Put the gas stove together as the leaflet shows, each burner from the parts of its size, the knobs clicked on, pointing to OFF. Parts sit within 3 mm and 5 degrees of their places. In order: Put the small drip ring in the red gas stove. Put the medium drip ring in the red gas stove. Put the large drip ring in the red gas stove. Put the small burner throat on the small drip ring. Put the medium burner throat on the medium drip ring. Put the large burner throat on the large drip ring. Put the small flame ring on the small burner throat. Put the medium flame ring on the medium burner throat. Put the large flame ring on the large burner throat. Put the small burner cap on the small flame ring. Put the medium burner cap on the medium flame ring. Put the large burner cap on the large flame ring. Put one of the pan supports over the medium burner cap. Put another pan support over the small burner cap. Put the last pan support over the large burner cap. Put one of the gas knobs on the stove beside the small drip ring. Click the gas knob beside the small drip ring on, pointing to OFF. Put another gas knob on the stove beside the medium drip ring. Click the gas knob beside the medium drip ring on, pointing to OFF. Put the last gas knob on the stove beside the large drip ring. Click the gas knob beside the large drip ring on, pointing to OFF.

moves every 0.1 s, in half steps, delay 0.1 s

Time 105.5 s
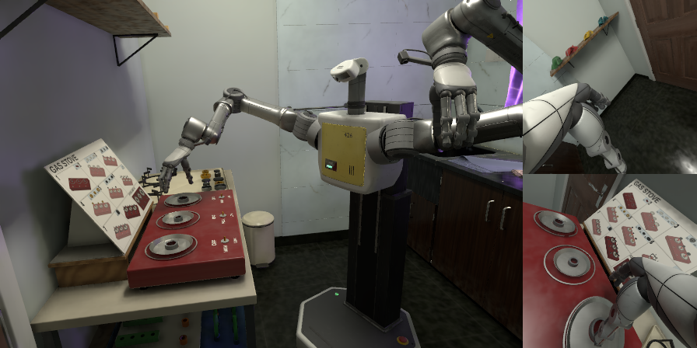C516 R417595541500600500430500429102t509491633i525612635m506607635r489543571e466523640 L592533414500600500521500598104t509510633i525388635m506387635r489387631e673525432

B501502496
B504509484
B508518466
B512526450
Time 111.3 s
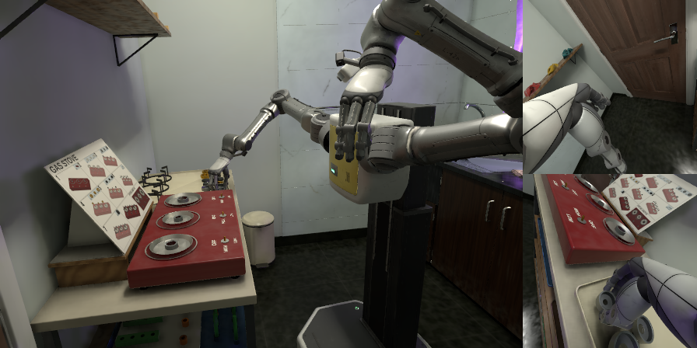C516 R446620607500600500433500426033t514523634i526573636m507572635r489544567e528528670 L542533396500600500553500585104t509510633i525388635m506387635r489387631e625525386

R489416444t501512498r500501497e486478488
R483434416500502500500t501512498i499492499r500501497e455480473
R476454396t501513498m500496499r500501497
R474468390500502500500t501513497i499492498m500495498r500501497
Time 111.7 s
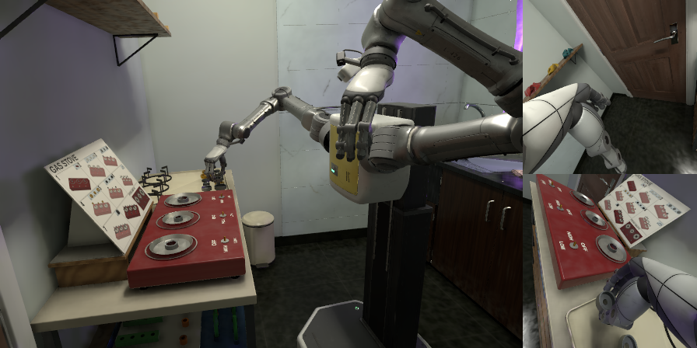C516 R444605594500600500432500427033t514524634i526573636m507573635r489544563e522525666 L542533396500600500553500585104t509510633i525388635m506387635r489387631e625525386

R476478386500502500500t501513497
R476484386t501513497r500501499
R476488386498502501500t501515497i499491497r500501499
R475492385t501515497i499491498e418498429
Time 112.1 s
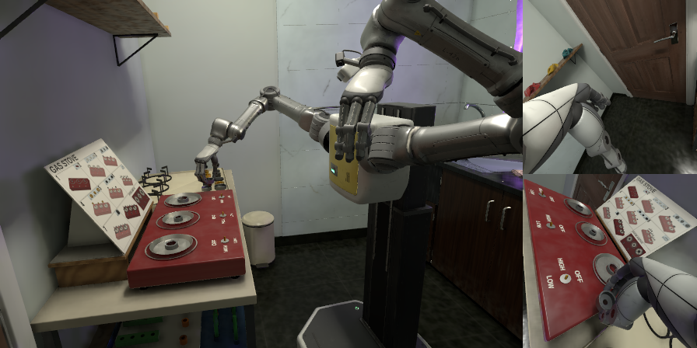C516 R437600568500600501431501428032t514524634i526572635m507572635r489546561e505524654 L542533396500600500553500585104t509510633i525388635m506387635r489387631e625525386

R476496386498502501500t501515497e420498422
R475496385498502501500t501515497e424500417
R476496386498502501500t501514497
R474496387498502501500t501514497
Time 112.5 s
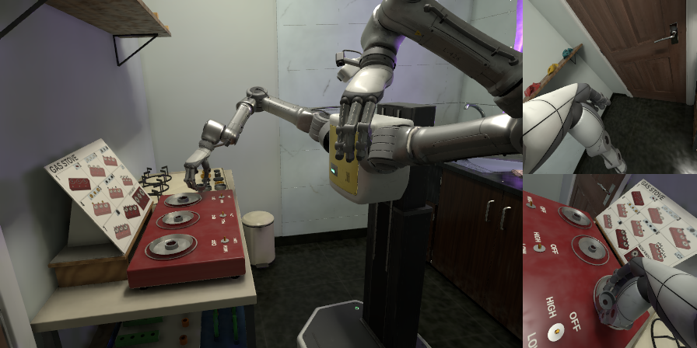C516 R432600547501600500430501428032t514524634i526573636m507572635r489546560e489524638 L542533396500600500553500585104t509510633i525388635m506387635r489387631e625525386

R474496387500504503500t501514497
R474498387t501514497
R476500393t501514497e452508401
R478502402498502501500t501514497e461508407
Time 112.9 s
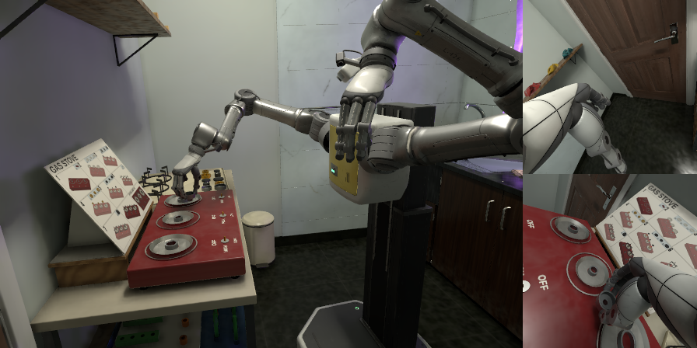C516 R427600523500600501429501430032t514524634i526572636m507572635r489546560e478526618 L542533396500600500553500585104t509510633i525388635m506387635r489387631e625525386

R480504418t501514497e470510418
R484508435t501514497
R488510454t501514497
R493512470t501514497
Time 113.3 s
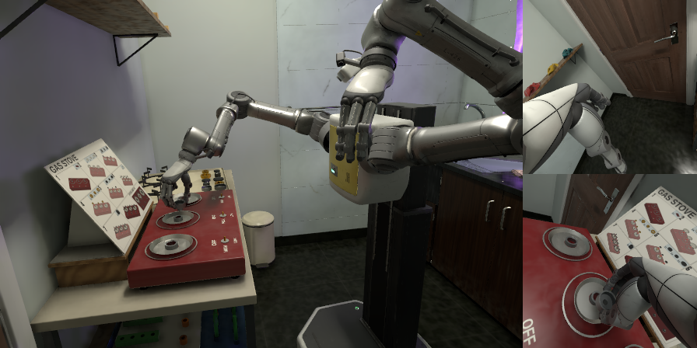C516 R423601507501600501428501430032t514524634i526572636m507572635r489546560e473527604 L542533396500600500553500585104t509510633i525388635m506387635r489387631e625525386

R496510488t501514497
R499506498t501514497
Rt501514497
Rt501514497
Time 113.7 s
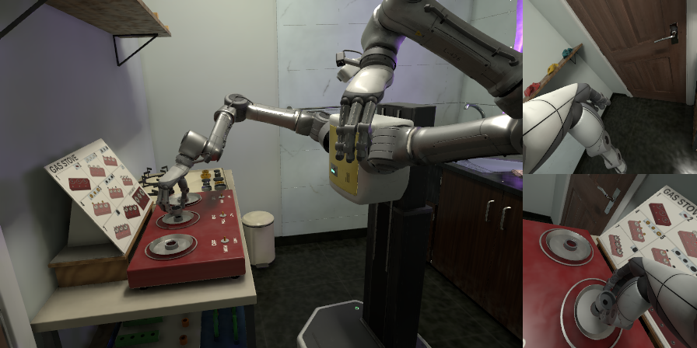C516 R422603504500600500428500430032t514524634i526572636m507572635r489546560e472529602 L542533396500600500553500585104t509510633i525388635m506387635r489387631e625525386

R502498503t501514497
Rt501514497
Rt501514497
Rt501514497
hold
R501498504
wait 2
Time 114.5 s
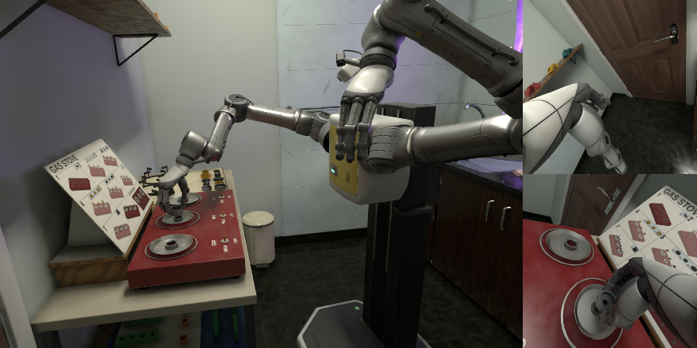C516 R422603504500600500428500430032t514524634i526572636m507572635r489546560e472529602 L542533396500600500553500585104t509510633i525388635m506387635r489387631e625525386

R502498503
hold
R504498502506500505500
R508502501516500515500
R510504497521500522500
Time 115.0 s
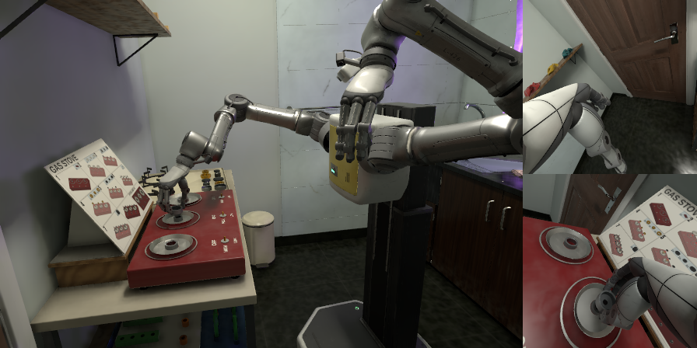C516 R422604504493600507428500430032t514524634i526572636m507572635r489546560e472529601 L542533396500600500553500585104t509510633i525388635m506387635r489387631e625525386

R509506496520500520500t502514497i498490497m500496499
R508506497512500513500
R508504497506500505500
R506502501499500498500
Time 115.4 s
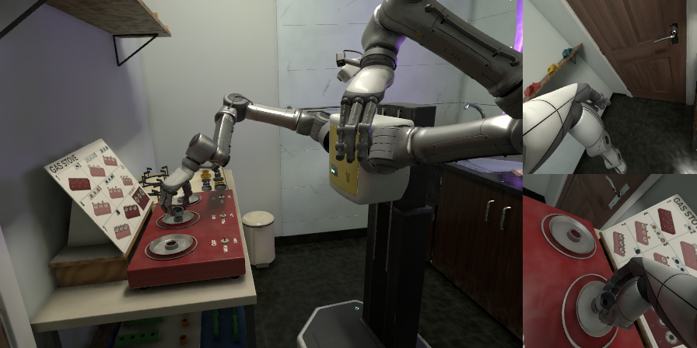C516 R423605503486598515428500430032t514524634i526572635m507572635r489546560e471528597 L542533396500600500553500585104t509510633i525388635m506387635r489387631e625525386

R501502504492500493500
R496504508487500489500
R494508509484500485500
R494508509483500483500e501512522
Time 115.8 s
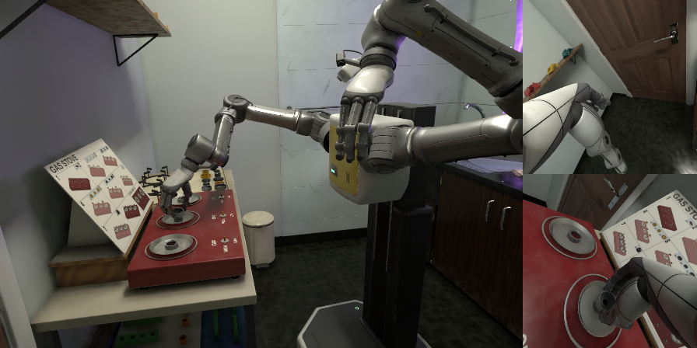C516 R423606504493599508428500430032t514524634i526572635m507572635r489546560e471530600 L542533396500600500553500585104t509510633i525388635m506387635r489387631e625525386

R494510509485500486500e501510514
R496506508490500493500
R499504506495500496500
hold
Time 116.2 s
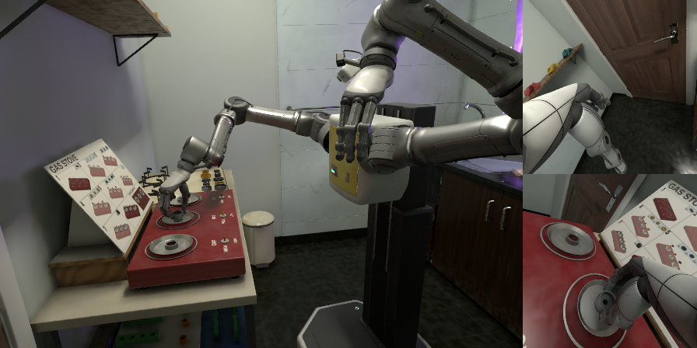C516 R422608505500600500428500430032t514524634i526572635m507572635r489546560e471532603 L542533396500600500553500585104t509510633i525388635m506387635r489387631e625525386

hold
L502498503
hold
hold
R504500502
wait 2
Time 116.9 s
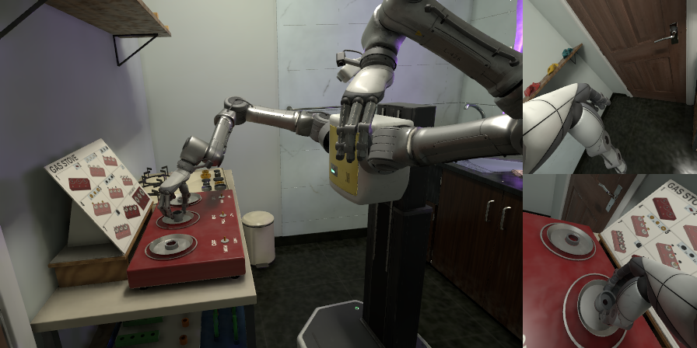C516 R422608505500600500428500430032t514524634i526572635m507572635r489546560e471532603 L542533396500600500553500585104t509510633i525388635m506387635r489387631e625525386

R501500502
hold
Rt501507499i499495499m500498500
Rt500501500i500501500m500501500
R501498502t500499500
Ri500501500m500501500
R501496502t500499500i500501500m500501500
Ri500501500m500502500
Rt499496500i500505500m500505500r500500501
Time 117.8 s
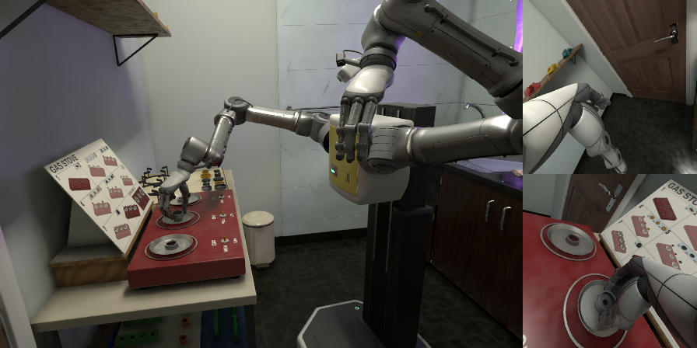C516 R422608504500600500428500430037t514521634i526575636m507574635r489546560e471532603 L542533396500600500553500585104t509510633i525388635m506387635r489387631e625525386

R502498503t499493500i500510500m500510500r500498505
Rt499492500i500512500m500512500r500499506
Rt499495500i500508500r500499506
Rt500499500m500504500r500499506
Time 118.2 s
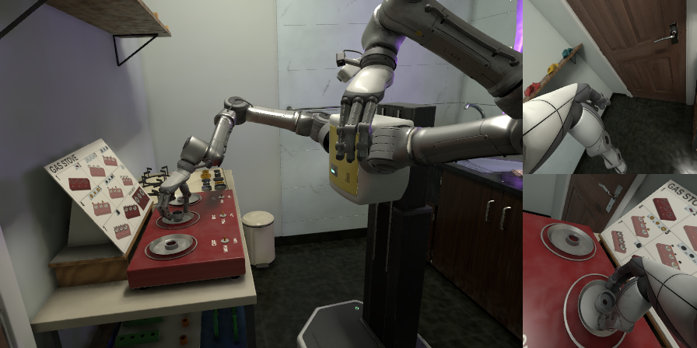C516 R422608504500600500428500430056t513514634i526586636m507586635r489545566e471532603 L542533396500600500553500585104t509510633i525388635m506387635r489387631e625525386

Rr500499505
R501492502
R502470503
R502450513
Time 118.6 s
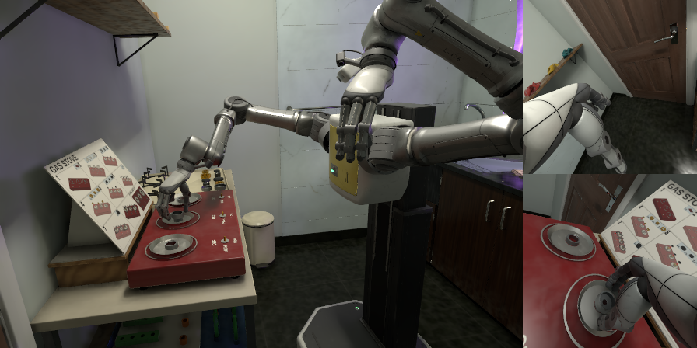C516 R422606504500600500428500430056t513514634i526587636m507587635r489544571e472531603 L542533396500600500553500585104t509510633i525388635m506387635r489387631e625525386

R503444545
R504452576
R504470604500498500500e532472578
R505488618502496499500
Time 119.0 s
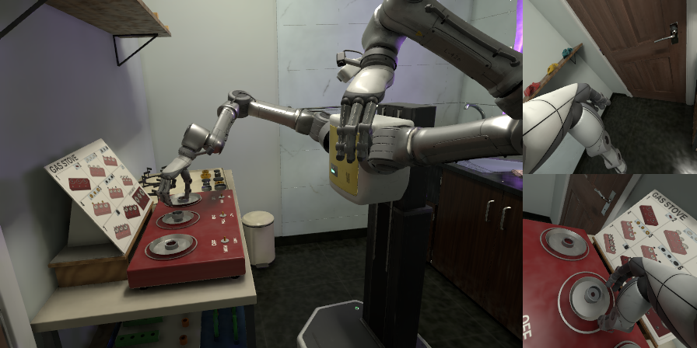C516 R423597521499600500429499430056t513514634i526587636m507587635r489544571e477524615 L542533396500600500553500585104t509510633i525388635m506387635r489387631e625525386

R506500622
R506506620500498497500
R506508620499498498500
R505510621500496500500e551498576
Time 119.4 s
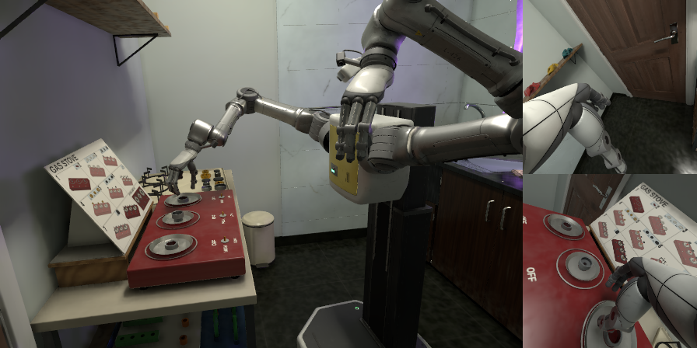C516 R424597542500600500430500429056t513514634i526587636m507587635r489544571e486524634 L542533396500600500553500585104t509510633i525388635m506387635r489387631e625525386

R505510621e553496568
R505512618502496499500e552500564
R505512618e552504561
R506514620e553504555
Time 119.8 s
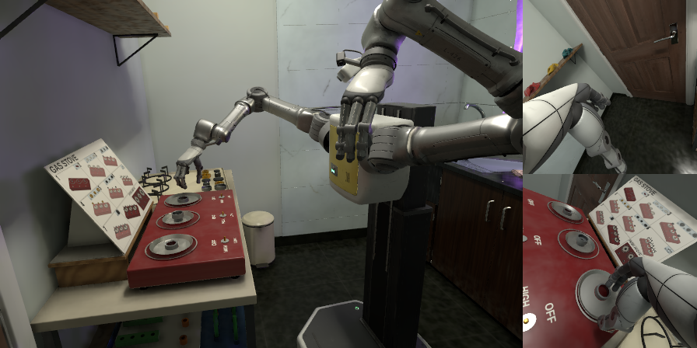C516 R424600569500600500432500427056t513514634i526587636m507587635r489544571e498524648 L542533396500600500553500585104t509510633i525388635m506387635r489387631e625525386

R506514620500498500500e554504550
R505514618500496500500
R505514618
R505518618502498499500
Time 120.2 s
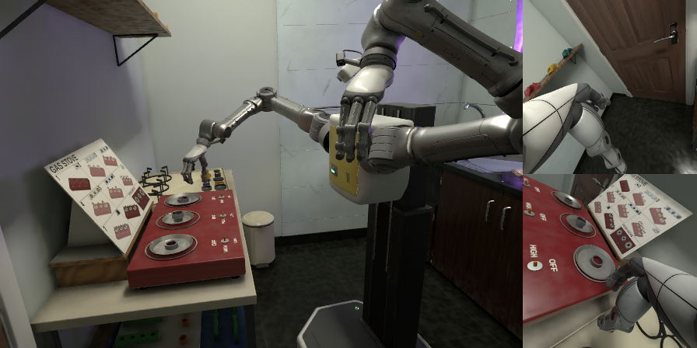C516 R425603590499600499433499426056t513514634i526587636m507587635r489544571e509525658 L542533396500600500553500585104t509510633i525388635m506387635r489387631e625525386

R505522618502498499500
R504524614502496499500
R505530605
R503534592e513508511
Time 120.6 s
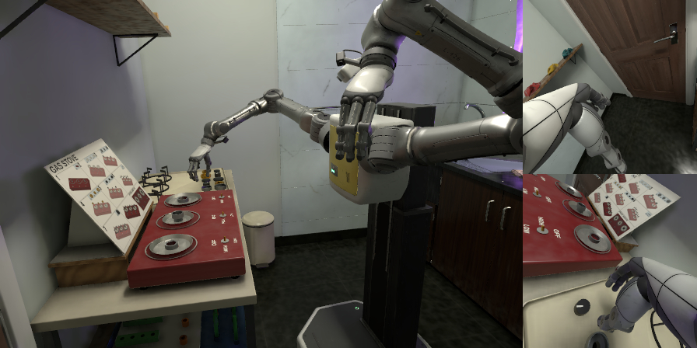C516 R426610616500600500434500424056t513514634i526587636m507587635r489544571e517528664 L542533396500600500553500585104t509510633i525388635m506387635r489387631e625525386

R503540572
R504538552
R504538532500498500500
R502528516
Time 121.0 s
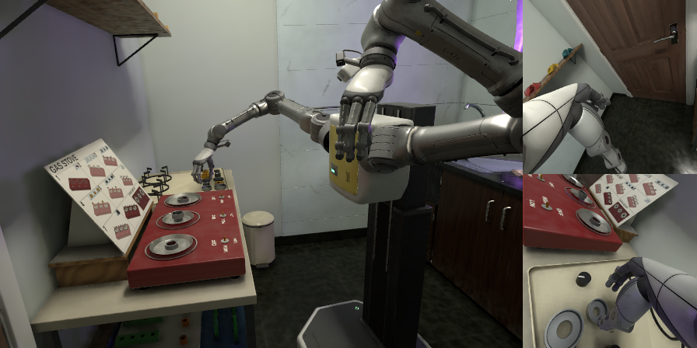C516 R426618626500600499435500424056t513514634i526587636m507587635r489544571e518531666 L542533396500600500553500585104t509510633i525388635m506387635r489387631e625525386

R502518506
R503508500
hold
hold
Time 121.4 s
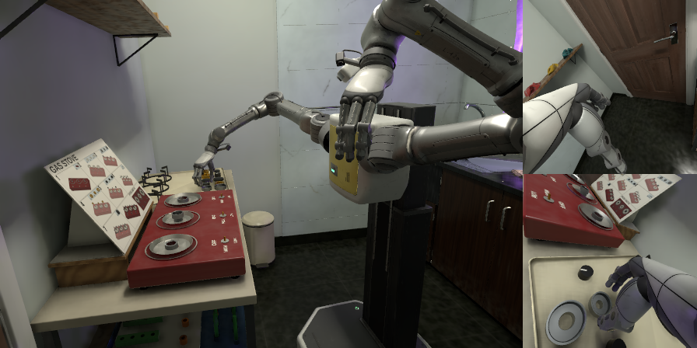C516 R426620626500600500435500424056t513514634i526587636m507587635r489544571e517532665 L542533396500600500553500585104t509510633i525388635m506387635r489387631e625525386

hold
hold
R502498499
R502496496
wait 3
